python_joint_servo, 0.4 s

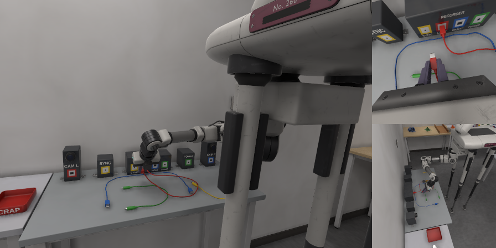R joints 22 82 -96 127 -137 97 -81, 662 261 77, 61 3 -79, 6 -100 0, 15. Torso joints 651. Base. Camera -228 430 468, 91 -38 -18, -38 -92 6
arm.servo_j([0.391, 1.435, -1.668, 2.210, -2.383, 1.695, -1.416])
arm.gripper.move(0.015)
torso.move(0.651)
base.move(0.000, 0.000, 0.000)

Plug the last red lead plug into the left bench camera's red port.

arm.servo_j([0.098, 1.459, -1.639, 1.909, -2.337, 1.677, -1.380])
arm.gripper.move(0.000)
